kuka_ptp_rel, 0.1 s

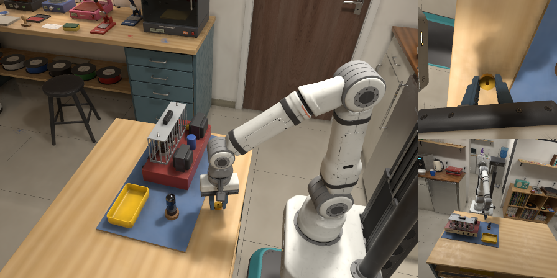R joints -17 1 127 0 53 -91, 401 101 889, -1 0 -100, 95 30 -1, 26. Torso joints 339. Base. Camera 314 731 1698, 14 -75 -65, -98 -21 2

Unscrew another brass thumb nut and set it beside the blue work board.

PTP_REL {A1 -0.03, A2 0.47, A3 0.14, A4 -0.05, A5 -0.50, A6 0.10}
GRIP(41.6)
